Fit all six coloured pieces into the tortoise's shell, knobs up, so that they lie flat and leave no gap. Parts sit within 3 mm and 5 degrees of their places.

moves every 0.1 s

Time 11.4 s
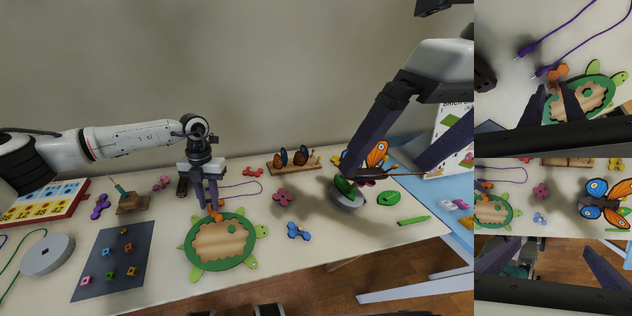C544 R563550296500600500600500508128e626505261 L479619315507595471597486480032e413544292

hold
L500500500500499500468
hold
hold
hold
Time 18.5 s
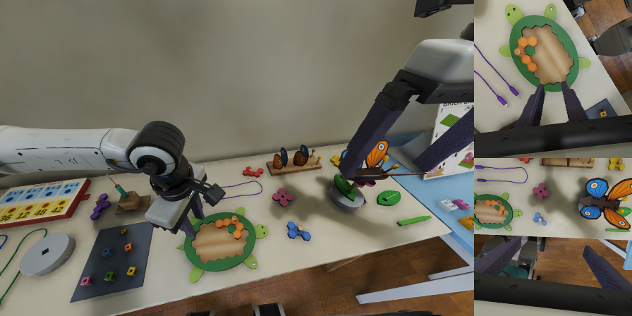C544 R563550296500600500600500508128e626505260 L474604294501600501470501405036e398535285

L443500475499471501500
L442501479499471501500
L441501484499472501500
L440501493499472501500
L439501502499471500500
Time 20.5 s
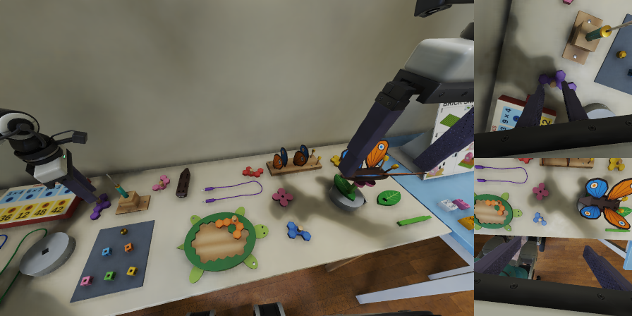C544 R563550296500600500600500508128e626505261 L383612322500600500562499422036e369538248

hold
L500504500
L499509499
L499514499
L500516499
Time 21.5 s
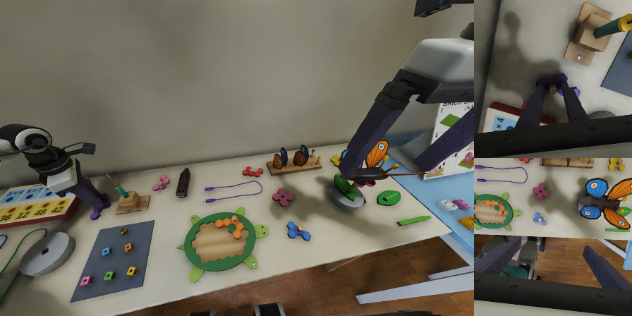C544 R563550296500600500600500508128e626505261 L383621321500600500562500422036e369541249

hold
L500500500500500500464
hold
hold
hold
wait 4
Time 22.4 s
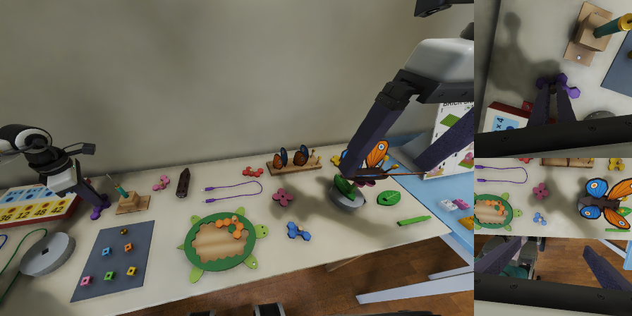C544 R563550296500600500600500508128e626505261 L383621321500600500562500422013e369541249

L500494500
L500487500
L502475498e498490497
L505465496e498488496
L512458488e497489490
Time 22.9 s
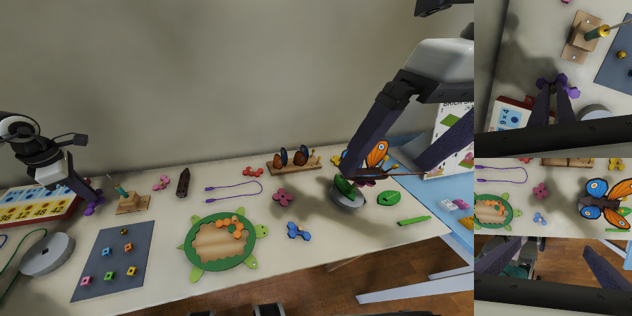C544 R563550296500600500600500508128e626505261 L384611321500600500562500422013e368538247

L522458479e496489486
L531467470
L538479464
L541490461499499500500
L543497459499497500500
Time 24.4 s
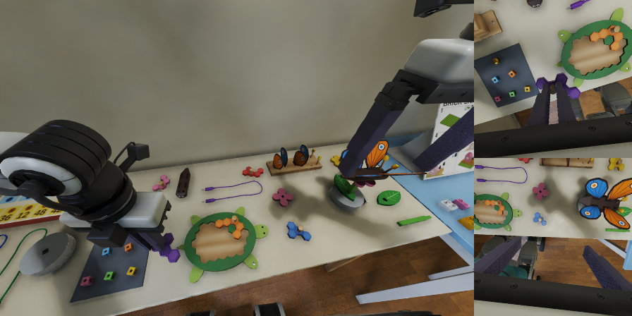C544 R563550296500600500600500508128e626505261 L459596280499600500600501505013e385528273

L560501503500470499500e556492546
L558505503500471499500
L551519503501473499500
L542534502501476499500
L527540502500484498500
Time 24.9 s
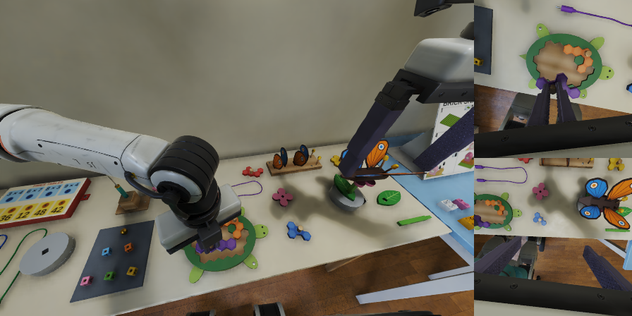C544 R563550296500600500600500508128e625505261 L488604281499600500584501554013e415528293

L513538501500493498500
L505528501
L502517500
L501508500
hold
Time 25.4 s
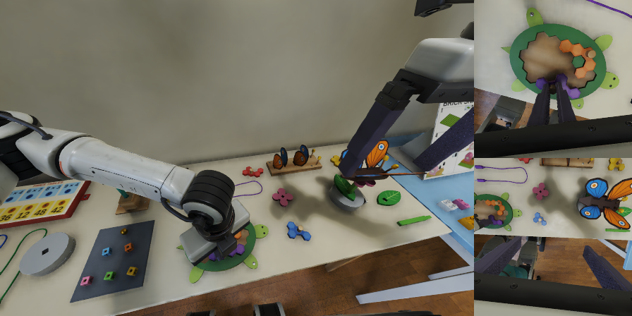C544 R563550296500600500600500508128e626505261 L491617281500600500580500559013e418536294

L499501500
hold
L500500500
L500500501
L500501501
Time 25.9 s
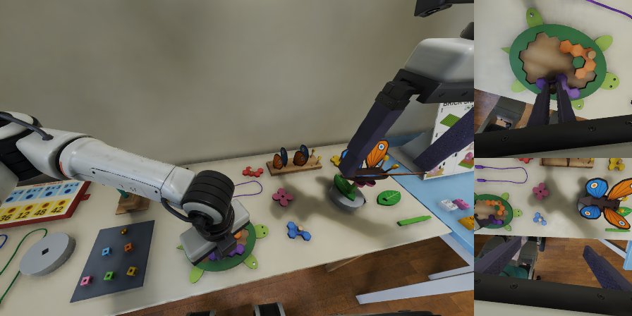C544 R563550296500600500600500508128e626505261 L491617282500600500580500559013e418537294

L499503501
L500504500
L500504500
L500503500
L500503500
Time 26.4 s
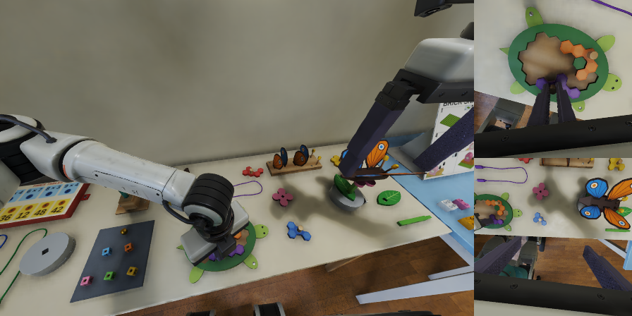C544 R563550296500600500600500508128e626505261 L491619282500600500580500559013e418538294

L501504500
L501503499
hold
hold
L500501500500500500510
hold
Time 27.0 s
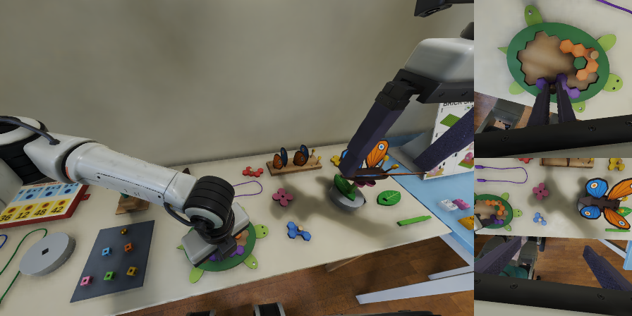C544 R563550296500600500600500508128e626505261 L491620282500600500580500559013e418538294

hold
hold
L500499500
L500493500
L499487501
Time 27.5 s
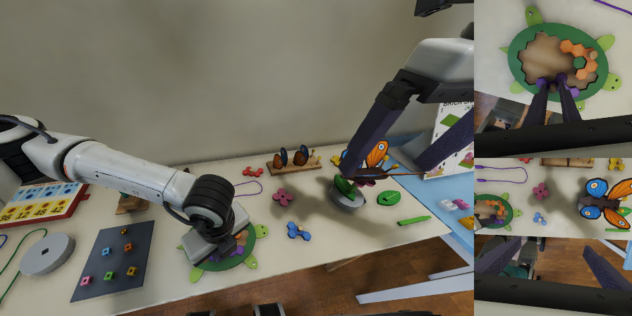C544 R563550296500600500600500508128e626505261 L491619282500600500580500559023e418538294

L493479506500498500500
L484475514500496500513
L472481527500492500500e470486487
L462491537500488500500e463492482
L456497541500486500500e462497479
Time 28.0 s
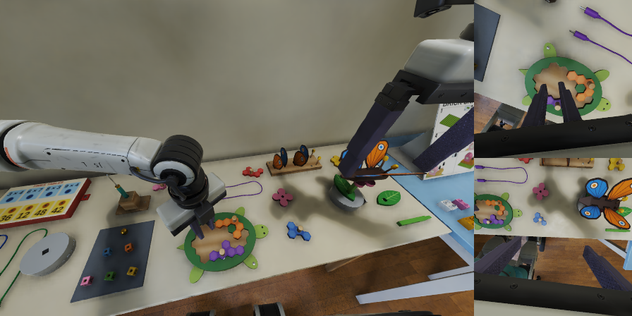C544 R563550296500600500600500508128e626505261 L480609293500600500573499569023e405532289

L455499542500485501500
L456500542500484501500
L456501542500485500500
L455500542500485500500
L456500542501485501500
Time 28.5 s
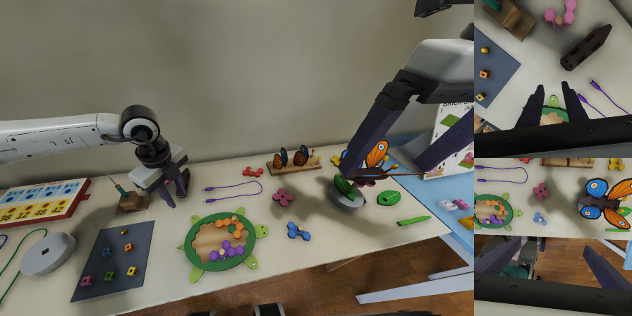C544 R563550296500600500600500508128e626505261 L452609319501600499547500588036e390533279

L457500542501485501500
L457500541500485501500
L462501536500488501500
L469502530501492500500
L481506519501496500500
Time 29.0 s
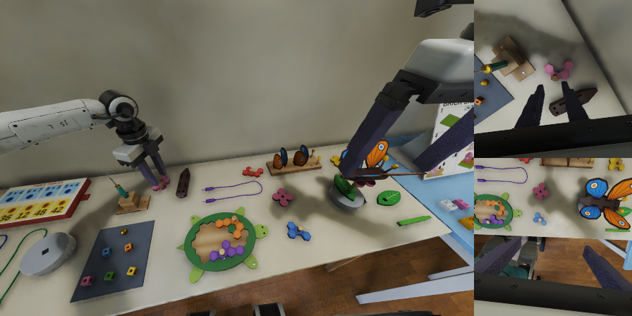C544 R563550296500600500600500508128e626505261 L432610338501600499526501596036e388534277

L492509509501498501500
L499507503
hold
hold
L500500500
hold
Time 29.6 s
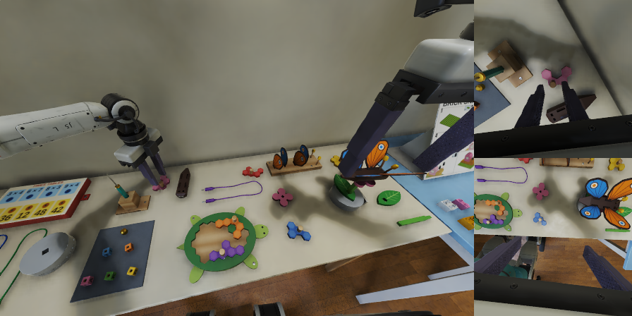C544 R563550296500600500600500508128e626505261 L431612339500600500526500597036e389535278

L500504499
L500509498e499501499
L500514498e499503500
L500516500e501505501
L500515500
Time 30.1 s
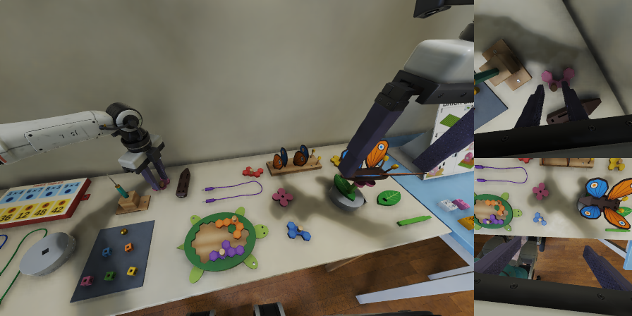C544 R563550296500600500600500508128e626505261 L431618339500600500526500597036e389537278

L500511500
L500508500
L500504500
L500502500
hold
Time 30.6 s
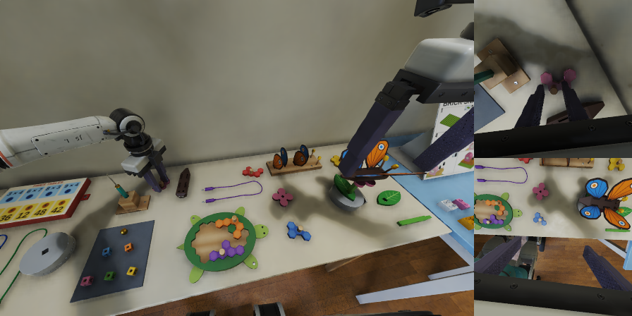C544 R563550296500600500600500508128e626505261 L431622339500600500526500597036e389539278

hold
L500499500500500500464
hold
hold
hold
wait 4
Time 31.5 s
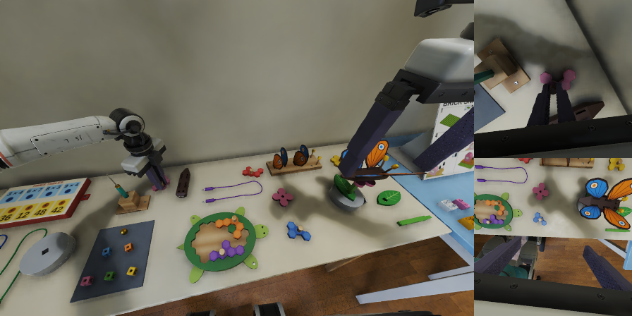C544 R563550296500600500600500508128e626505261 L431621339500600500526500597013e389538278

L500494500
L501486500
L504473498
L509464493
L523462483
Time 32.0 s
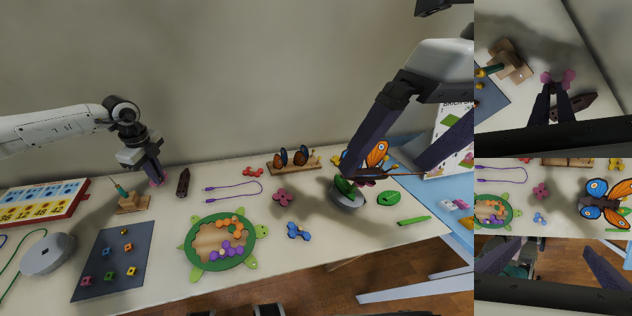C544 R563550296500600500600500508128e626505261 L432613338500600500526500597013e388534277

L536468473500501500500
L544480467500504500500
L548491465499508500500e510491508
L549497464499518500500
L550499463499527500500
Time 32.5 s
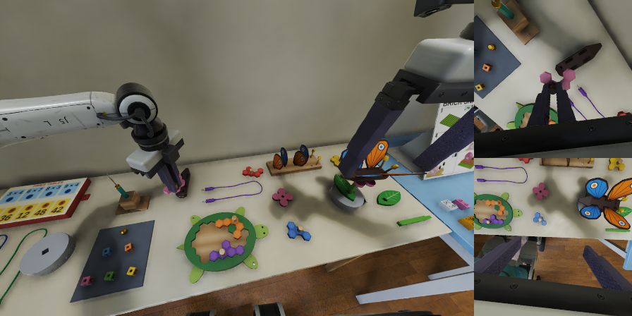C544 R563550296500600500600500508128e626505261 L457601320499600501540500592013e393528280

L550500463499531499500
L550501463499532499500
L550500464499532499500
L550501464499532500500
L548506464500532500500
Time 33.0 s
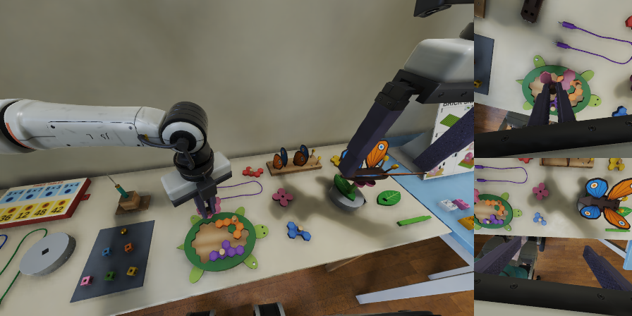C544 R563550296500600500600500508128e626505261 L482601301499600500582500557013e410528291

L544513467500530499500
L531525477499521499500e530510510
L517534488499511499500e518517506
L507529496500504499500e507516502
L502519499
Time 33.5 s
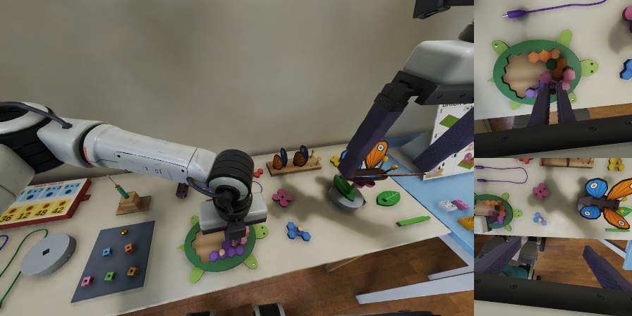C544 R563550296500600500600500508128e626505261 L499614288500600500598500520013e425534296

L500509500
hold
hold
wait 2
L500501501
L500503501
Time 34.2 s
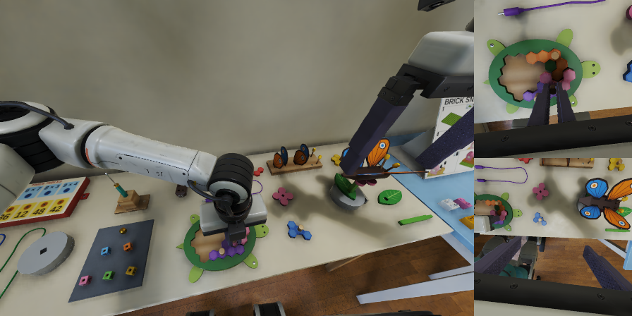C544 R563549296500600500600500508128e625505261 L499615289500600500598500521013e425534296

L500505500
L500506500
L500506500
L500505500
L500504500
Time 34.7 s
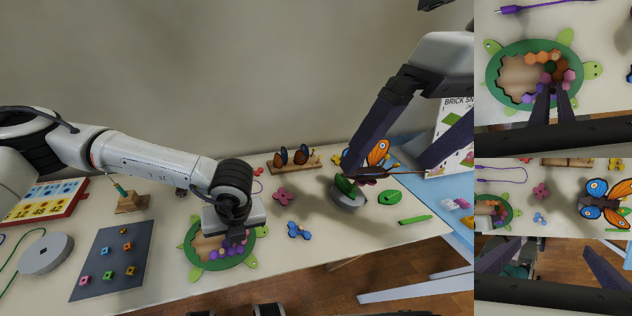C544 R563549296500600500600500508128e625505261 L499618288500600500598500521013e426536296

L500503500
hold
hold
R499506500500500500460 L500500500500500500510
R497513500500500500460 L500499500
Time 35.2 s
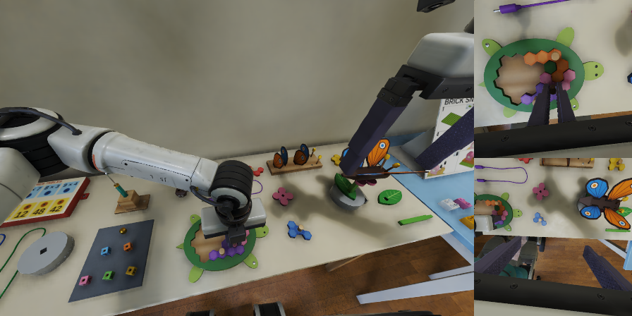C544 R563550296500600500600500508128e625505261 L499619288500600500598500521013e426536296

R493525501500500500460 L500494500
R490536502500499500460 L500486500
R488547502500499500460e500509508 L498473500
R486554502500499500460e498508511 L495462500
R485556502500499500477e496510516 L484454499
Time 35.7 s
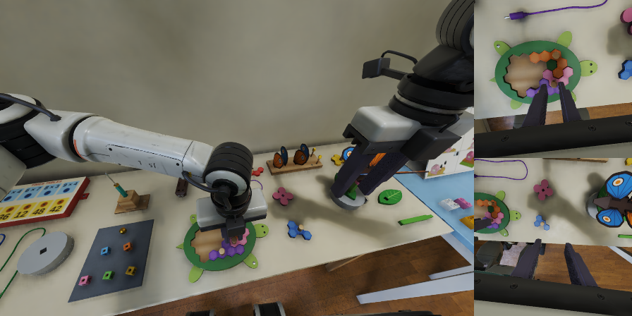C544 R557571296501600500600500510039e625509265 L498607288500600500598500521023e424530296

R485556502501499501500e493511518 L472452498
R485557503501499501500e492511520 L460457497
R486555503e488512523 L452465496
R487549502500499500500e488512523 L446473497
R490540501e489512519 L442479497
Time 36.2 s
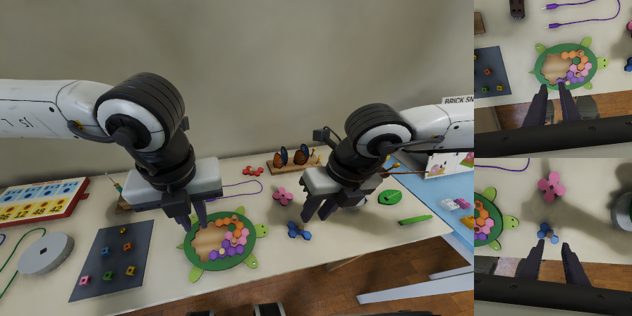C544 R549602297501600499599500511036e619516278 L476585287501600501598499521023e400520284

R494528501e493508512 L440485496
R498517501501500501500 L439488495
R500508500 L439491495
L438494496
L438495496
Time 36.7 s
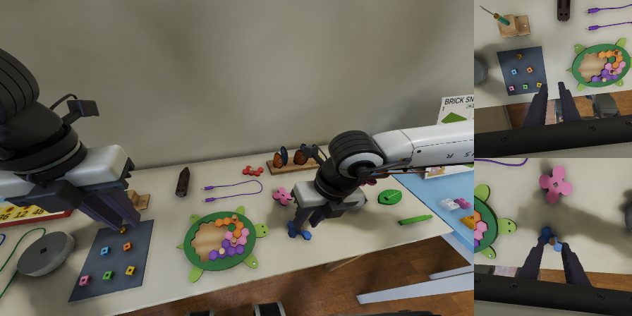C544 R548611298500600500599500512036e617518281 L446579285501600501598499521023e373525256

L439496496
L445497496
L454498497
L467499499
L480500499
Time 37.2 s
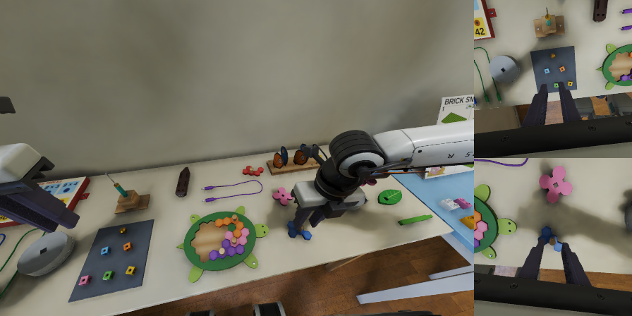C544 R548611298500600500599500512036e617518281 L416576283501600500598499521023e365531232

L491500500
L497500500
hold
hold
R499504500
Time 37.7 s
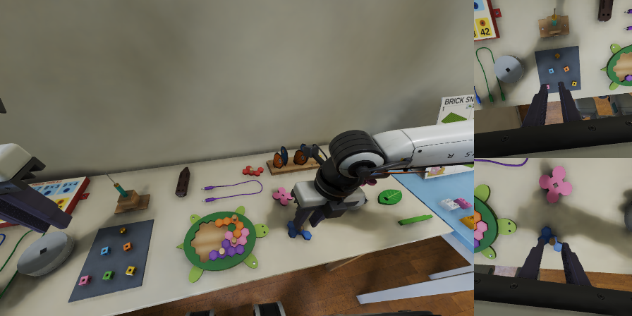C544 R548611298500600500599500512036e617518281 L413576283500600500598500521023e364532231

R499509500
R499514500
R500516500
R500515500
R500512499
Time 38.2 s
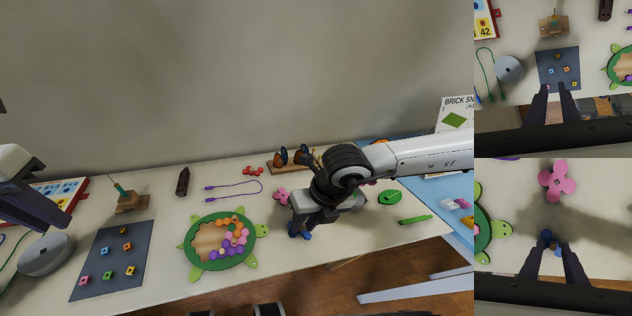C544 R548618298500600500599500512036e616522284 L413576283500600500598500521023e364532231

R500507500
R500504500
hold
hold
R500500500500500500464
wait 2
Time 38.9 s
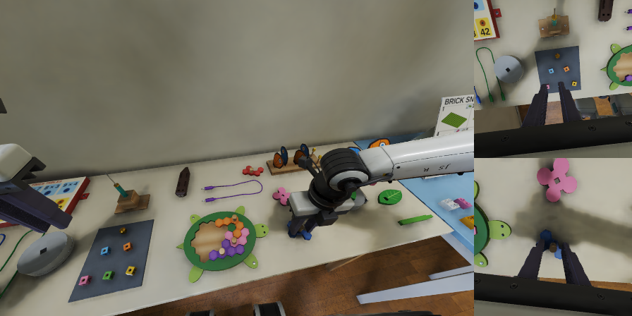C544 R548620298500600500599500512036e615523284 L413576283500600500598500521023e364532231

hold
hold
hold
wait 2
R500494500
R499487500500501500500
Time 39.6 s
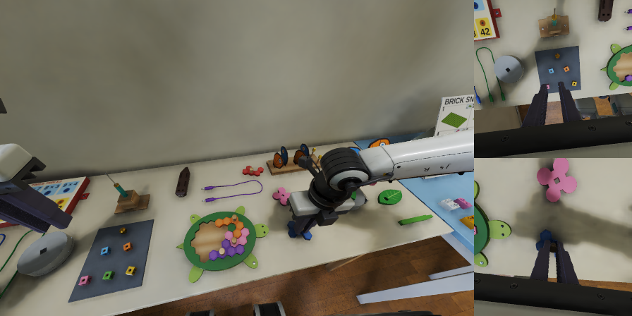C544 R548619297500600500599500512012e616522284 L413576283500600500598500521023e364532231

R496479500500508500500
R492474500500517500500e497485499
R487477500500527500500e489485505
R483483500499533500500e486487509
R480488500500535500500e482489512
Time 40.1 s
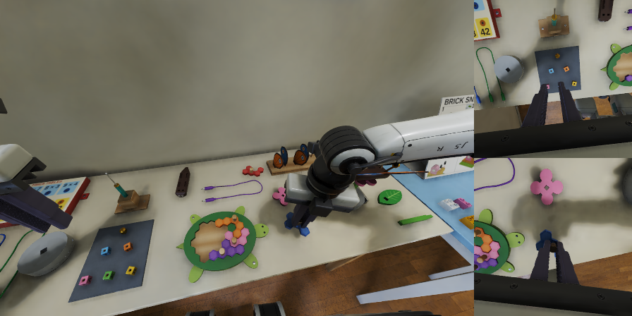C544 R543608298500600500598500480012e612516285 L413577283500600500598500521023e364532231

R478491500500536500500e480490513
R477494499500537500500e478491514
R477496499500537501500e479491512
R477498500500536501500
R476498500500536500500
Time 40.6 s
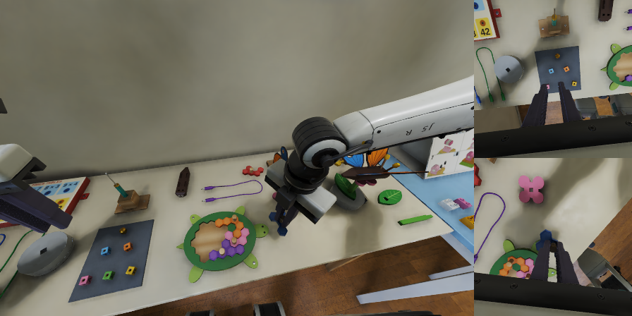C544 R531605297500600500562500422012e600510293 L413577283500600500598500521023e364532231

R476499499500537500500
R476500500500537501500e475493509
R476500500500536501500
R477500500501536500500
R477500500501537500500
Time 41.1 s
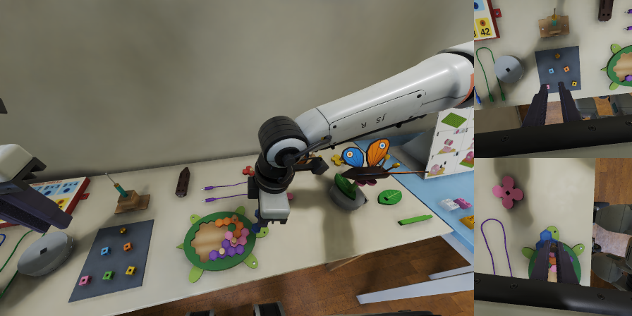C544 R516604297501600500491500400012e585507298 L413577283500600500598500521023e364532231

R476500500500537501500
R476500500500536501500e474492503
R477500499500536500500
R477499500500536500500
R476500499500536500500
